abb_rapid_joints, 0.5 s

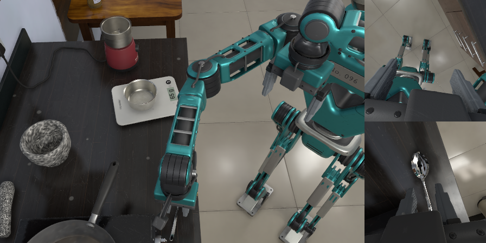R joints 87 17 -78 51 -100 97 2, 603 -155 38, 0 0 -100, -52 86 0, 34. L joints 140 0 -97 74 -41 98 -106, 340 -68 305, 0 0 -100, 0 -100 0, 94. Torso joints 172. Camera 819 71 842, -43 -41 -81, -68 73 -1
T_ROB_R: MoveAbsJ [86.5,17.0,-77.8,50.6,-99.8,96.6,1.6], vmax, fine, tool0;
T_ROB_R: g_MoveTo 34.2;
T_ROB_L: MoveAbsJ [139.5,0.4,-97.1,74.4,-40.6,97.5,-105.7], vmax, fine, tool0;
T_ROB_L: g_MoveTo 94.0;
Set_torso [172.1];

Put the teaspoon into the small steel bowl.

T_ROB_R: MoveAbsJ [84.3,17.1,-78.5,50.8,-100.6,94.3,1.7], vmax, fine, tool0;
